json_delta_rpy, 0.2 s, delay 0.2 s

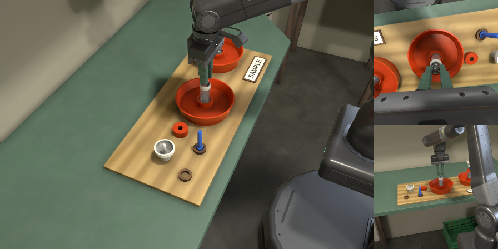R 521 149 126, 0 0 -100, 0 100 0, 16. Camera 234 781 721, 32 -58 -75, -89 -46 -2

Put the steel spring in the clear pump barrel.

{"arm": {"position": {"x": 0.3, "y": -0.1, "z": -0.4}, "grip": 0.26}}
